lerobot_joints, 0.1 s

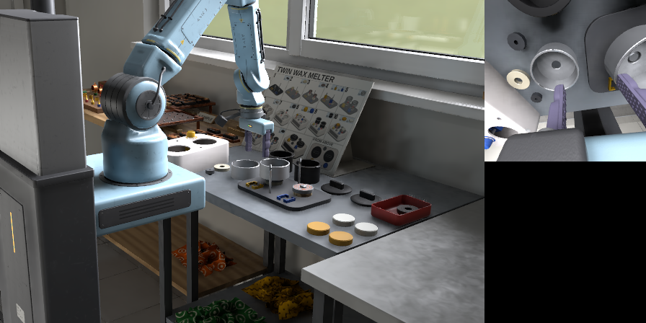R joints -4 38 9 125 -23 21 23, 467 78 91, 0 0 -100, -1 -100 0, 62. Torso joints 510. Base. Camera -598 -1191 556, 61 74 -29, 78 -63 2
{"j1.pos": -3.7, "j2.pos": 37.8, "j3.pos": 9.0, "j4.pos": 124.6, "j5.pos": -23.2, "j6.pos": 21.4, "j7.pos": 23.0, "grip.pos": 86, "t1.pos": 509.9, "forward.pos": 0.0, "left.pos": 0.0, "turn_left.pos": 0.0}

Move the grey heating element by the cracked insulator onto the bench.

{"j1.pos": 3.7, "j2.pos": 37.4, "j3.pos": 9.5, "j4.pos": 125.7, "j5.pos": -24.4, "j6.pos": 20.8, "j7.pos": 17.5, "grip.pos": 86, "t1.pos": 509.9, "forward.pos": 0.0, "left.pos": 0.1, "turn_left.pos": 0.0}
